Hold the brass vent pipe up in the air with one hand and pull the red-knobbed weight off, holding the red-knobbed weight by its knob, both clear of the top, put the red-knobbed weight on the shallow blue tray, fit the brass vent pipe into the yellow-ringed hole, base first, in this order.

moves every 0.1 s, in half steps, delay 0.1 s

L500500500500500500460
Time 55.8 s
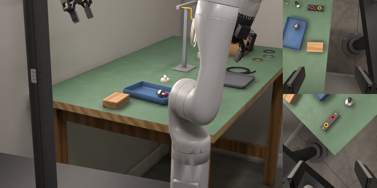C519 R564591599471594519594524525085e552491519 L455570638536592484460500408085e385491584

L509506504503500501460
L525518509507502501460
L545532517511502503500
L559544525515502503500
L568550530520504503460
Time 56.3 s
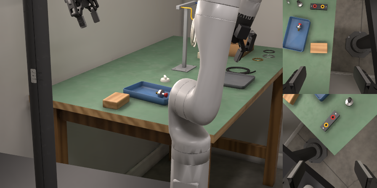C519 R564591599471594519594524524085e552491519 L464577642534593491458506409070e390492587

L573554531522504504460
L578554531522502504471
L579556533522502504500
L577556534522504504500
L579554533524504503500
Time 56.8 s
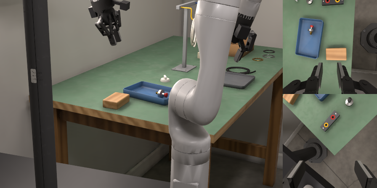C519 R564591599471594519594524525085e551491519 L485592651530595507454521414027e404497594

L579554533524504503500
L579556533522504504500
L577556534522502504500
L576556532524502503500
L564558531522504502500
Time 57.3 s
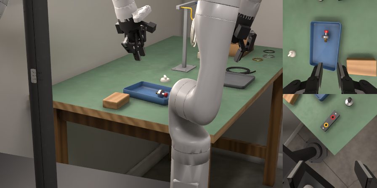C519 R564591599471594519594524524085e551491519 L506608660527593525450536421027e423507598

L548560531519504501500
L530552527514502501500
L518540517512500501500
L507524512
hold
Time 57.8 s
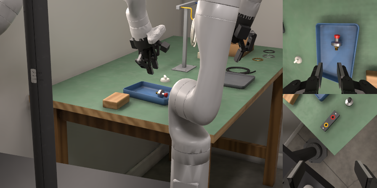C519 R564591599471594519594524525085e552491519 L514620666525590535448543426027e434514598

hold
L502498499
hold
L503512501
L504532503500502500500
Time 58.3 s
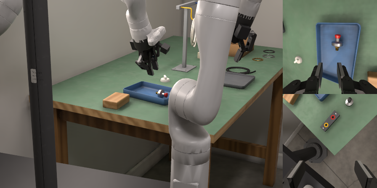C519 R564591599471594519594524525085e552491519 L514621666526590536448544427027e435514598

L504554503
L506564506e531528506
L509562504500502500500e530528505
L508548502e523524508
L508532507e515518508
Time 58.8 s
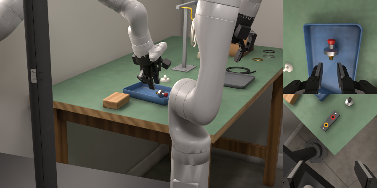C519 R564591599471594519594524525085e552491519 L516636667526590535447543427027e441521601

L510528506e514518509
L510526506e514518509
L510524506e514518509
L508516507e510512506
Le504506503
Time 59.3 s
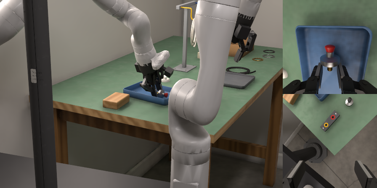C519 R564591599471594519594524525085e552491519 L518643669526590535447543427027e445526603

hold
L500498500500500500473
hold
L500500500
hold
hold
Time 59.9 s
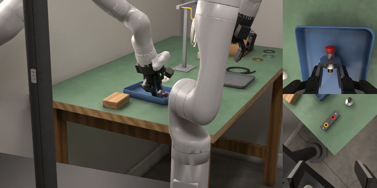C519 R564591599471594519594524525085e552491519 L518643669526590535447544427016e445526603

hold
hold
hold
R488502516500500504460 L500478500
R474504536501500511460 L500454500
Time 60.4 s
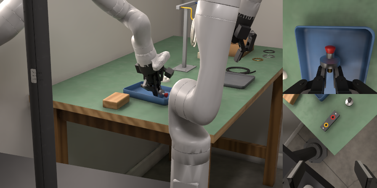C519 R563592600469593519594526524085e552491520 L518642669526590535447543427012e444525603

R459506556500500518460 L496430502499496498500
R453504568501502520500 L484432500495492496500
R444508577502502524460 L471446502492484489500
R439506582502502526473 L458462502487476484500
R440508584502500526500 L454476502485474481500
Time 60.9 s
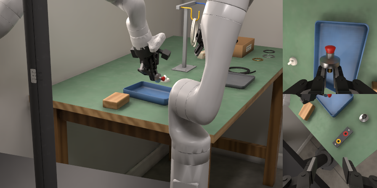C519 R549593619452585520587544523045e564497534 L512626669529590533459543419012e434516601

R440506584502500526500 L452474503485472481500
R442508583502502526500 L452474503485472481500
R440508584502502526500 L452476499483472482500
R439506585502502526500 L450476499483472482500
R442508583502502526500 L452474503485472481500
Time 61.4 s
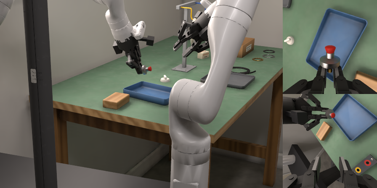C519 R533595642433571521574563523035e575509553 L499619670537588530491535407012e420507602

R441506581502502526500 L451476501485472481500
R441508581502502526500 L451476501485472481500
R439510580502502526500 L454476504486474482500
R438512576502504526500 L460478501487478484500
R435516557503502523500 L469486501489484488500
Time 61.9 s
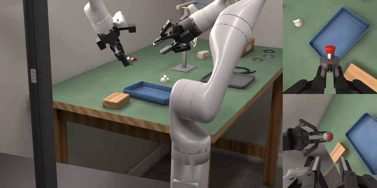C519 R516598664418553522557579523035e579527573 L486613670544585529520522404012e405500601

R437522536504502520500 L479490502494488492500
R450522520504502516500 L491496500496494497500
R467516511501502511500
R485506506
hold
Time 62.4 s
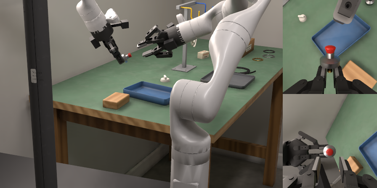C519 R504602670412542523547585524035e580535580 L484612670546584528526518405012e402499600

L500500500
hold
hold
hold
R486508503501502502500
R471516509
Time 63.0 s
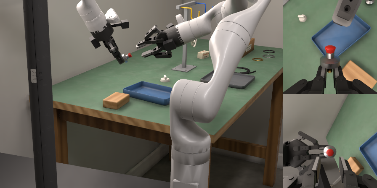C519 R504602670412542524547585524035e580535580 L483612670546584528526518405012e402499600

R462520509499500503500
R469514510501502502500
R475512509
R476510506
R486506503
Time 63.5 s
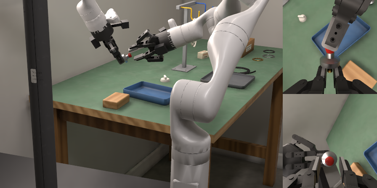C519 R495607672412540525546586523035e578538584 L484612670546584528526518405012e402499600

hold
R502500499
R499500498500500500465
hold
hold
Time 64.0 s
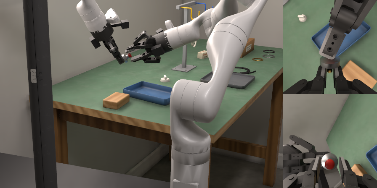C519 R494607672412540525546586523035e578538584 L483612670546584528526518405012e402499600

hold
hold
hold
hold
hold
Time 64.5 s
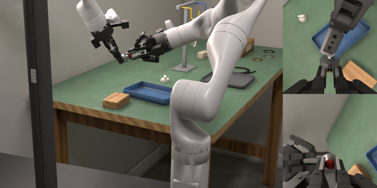C519 R494607672412540525546586523016e578538584 L484612670546584528526518405012e402499600

R510494502
R520488503
R525486505
R525486505
R525486505
R522486504
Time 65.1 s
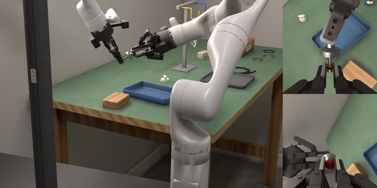C519 R499604673412541525546586523016e579537582 L483612670546584528526518405012e402499600

R514490501
hold
hold
R503506501502500495500
R510514502501500486500
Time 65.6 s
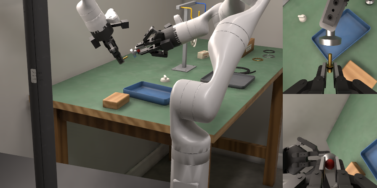C519 R502603673412541525547585523016e579537582 L484612670546584528526518405012e402499600

R514518501503498476500
R517520502505498470500
R520524503506498465500
R524528503505500463500
R523526501505500463500
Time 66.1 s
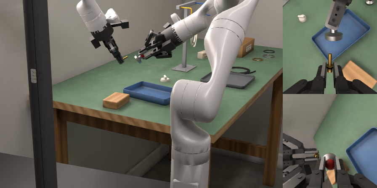C519 R507609674425561526566570528016e570528580 L484612670546584528526518405012e402499600

R521526500505500463500
R522528502505500463500
R520528503505498463500
R519532501504498461500
R513536500507500462500
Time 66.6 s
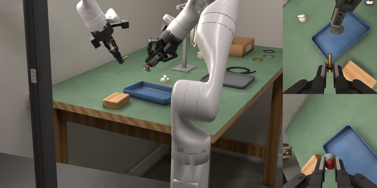C519 R513617675449581529585542532016e556520579 L484612670546584528526518405012e402499600

R509540500507500462500
R507542501505500463500
R503542501505500466500
R502538499505500468500
R500530500505498475500
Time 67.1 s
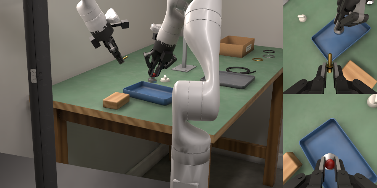C519 R515628675478591534594510534016e538517579 L484612670546584528526518405012e402499600

R500518500502500483500
R502510499
hold
hold
R498500501500498500500
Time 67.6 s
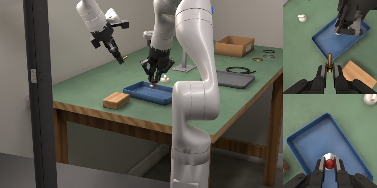C519 R515632675487593536594500534016e533517579 L483612670546584528526518405012e402499600

hold
hold
R502514499
R499528498
R499534498
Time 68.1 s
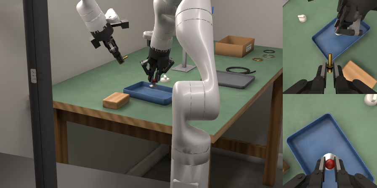C519 R515634675487593535594500535016e533518581 L484612670546584528526518405012e402499600

R500526500
R501518502
R500518500500500500512
R500510500
hold
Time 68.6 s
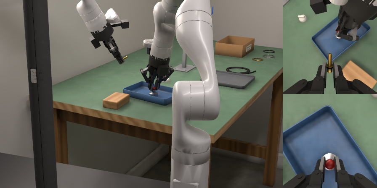C519 R515640675487593536594500535016e533520583 L484612670546584528526518405012e402499600

hold
hold
hold
hold
hold
R500478500498500505500
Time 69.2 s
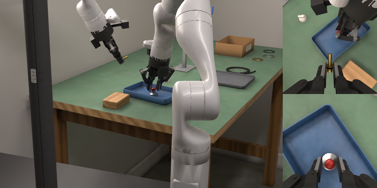C519 R515640675487593536594500535028e533520583 L484612670546584528526518405012e402499600

R499454498498502513500
R498432501497502520500
R492430498496500527500
R489436497495500534500
R488446495493500538500
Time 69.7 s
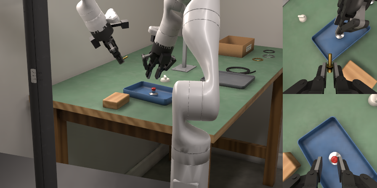C519 R513624674469589533592520533028e546517578 L483612670546584528526518405012e402499600

R486454494493500538500
R485452497494502540500
R485450497494502540500
R486452494494500540500
R483458493494500540500
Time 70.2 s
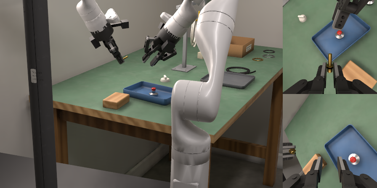C519 R509611673440575529580552530028e562521577 L483612670546584528526518405012e402499600

R481466494494500540500
R477476492495500541500
R475486491494500540500
R474496489495502537500
R472500490495502534500
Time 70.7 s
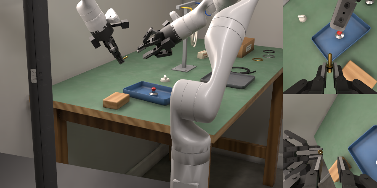C519 R503605670418552526557578526028e576530579 L483612670546584528526518405012e402499600

R480502492496500527500
R486502494498500517500
R494500497498500510500
hold
hold
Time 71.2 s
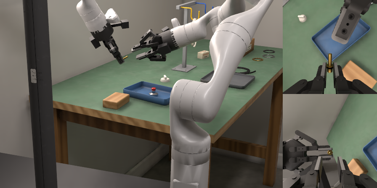C519 R500605669412540525546586523028e582537580 L484612670546584528526518405012e402499600

R500498500
R498500501500500500492
R486506503
R474514507
R468516508499500503500
R473514510
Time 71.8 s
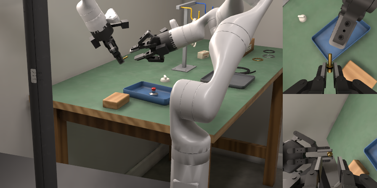C519 R496607670412540525545586523028e580539583 L483612670546584528526518405012e402499600

R477512508
R478508505
R488506502
hold
hold
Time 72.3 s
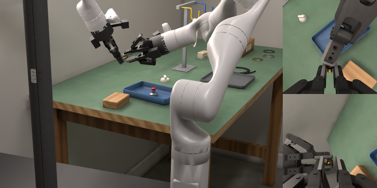C519 R491609671411539525544587523020e578540585 L484612670546584528526518405012e402499600

R500500500500500500480
hold
hold
hold
hold
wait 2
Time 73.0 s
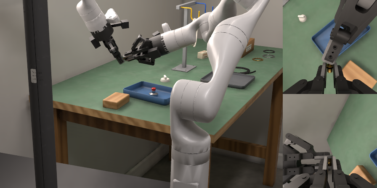C519 R491609671411539525544587523005e578540585 L484612670546584528526518405012e402499600

hold
hold
hold
L500500500500500500518
hold
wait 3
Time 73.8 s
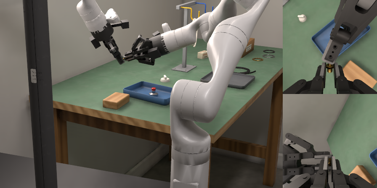C519 R491609671411539525545587523005e578540585 L484612670546584528526518405026e402499600

hold
L496492497
L489480492
L477464487
L467454481499498503500
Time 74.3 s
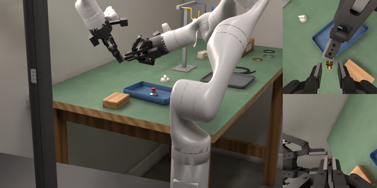C519 R491609671411539525544587523005e578540585 L481608668546584528526518405030e400497597

R508502494501498497500 L455450474500498509500
R519506481503496489500 L445458464498496517500
R533508464506496481500 L438468465497494520500
R545510449507494474500 L444472467499494519500
R557516440508492468500 L454480473498494517500
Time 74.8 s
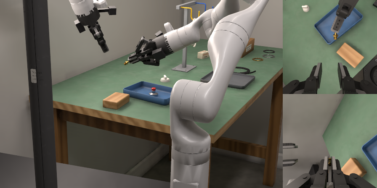C519 R497611664416549524554579528005e579532579 L466596660533590529527520406030e393492582

R562518438509492466500 L469486480499496514500
R560518434509490466500 L481492490
R562518433509490466500
R563518435508490464500 L499500498499500503500
R560518434508490464500
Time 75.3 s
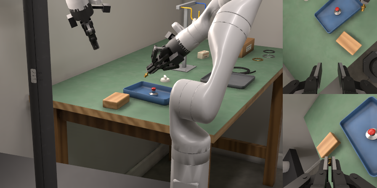C519 R515616646434571523573555540005e575515563 L462594657527592529527522406030e392491579

R560516434509490466500
R563516435509492466500
R563516435511492465500
R560516434510492463500
R557520440507492467500
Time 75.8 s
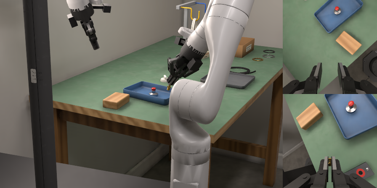C519 R532621628458586527583525551005e567502546 L462594657527592529527522406030e392491579

R546524451507492471500
R534536466505494475500
R517546482505496479500
R506550494505496484500
R501546497504496486500
